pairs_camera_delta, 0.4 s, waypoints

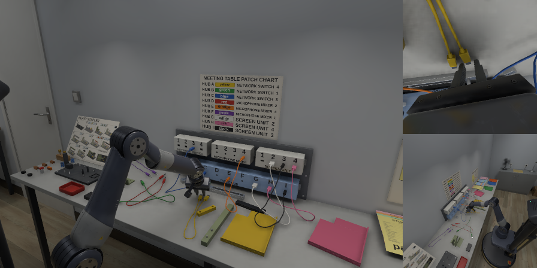R -4 289 1159, 12 65 75, -98 -5 20, 22. Base. Camera 640, -1 -96 -29

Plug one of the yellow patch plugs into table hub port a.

position x=-4 y=+13 z=-18 rotation rx=+0.1 ry=+0.0 rz=+0.0 | base forward=+0 left=+0 turn_left=+0.0
